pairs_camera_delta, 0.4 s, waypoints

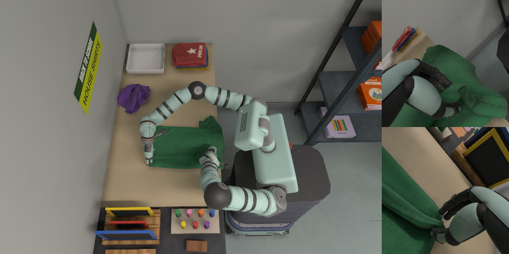R -205 163 1420, -3 48 88, -7 87 -48, 26, tips 13 20 104, 18 58 105, 4 58 105. L 117 152 1415, 10 47 88, -5 88 -47, 30, tips 12 -18 105, 18 -61 105, 3 -60 105. Base. Camera 2129, -1 -52 -86

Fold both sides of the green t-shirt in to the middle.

R: position x=-3 y=-4 z=-19 rotation rx=+6.7 ry=+0.3 rz=-0.3 grip=-1 thumb thumb_x=+0 thumb_y=+0 thumb_z=+0 index index_x=+0 index_y=+0 index_z=+0 middle middle_x=+0 middle_y=+0 middle_z=+0 | L: position x=-6 y=+2 z=-25 rotation rx=+8.9 ry=+2.7 rz=+2.9 grip=-1 thumb thumb_x=+0 thumb_y=+0 thumb_z=-1 index index_x=+0 index_y=+0 index_z=+0 middle middle_x=+0 middle_y=+0 middle_z=+0 | base forward=+0 left=+0 turn_left=+0.0
